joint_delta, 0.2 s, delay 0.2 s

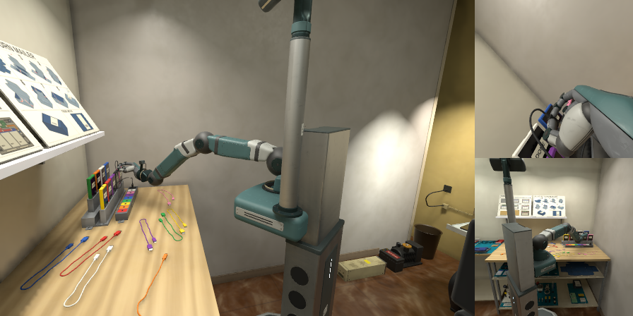R joints -14 76 55 -46 86, 886 247 186, 63 78 3, 77 -62 11, 0, tips 19 37 106, 21 59 109, 6 45 62. Torso joints 650. Base. Camera -344 781 501, 61 -77 -20, -78 -62 3

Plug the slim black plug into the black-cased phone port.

R503527427577548500t502513492i500486491m500500500 B500500500
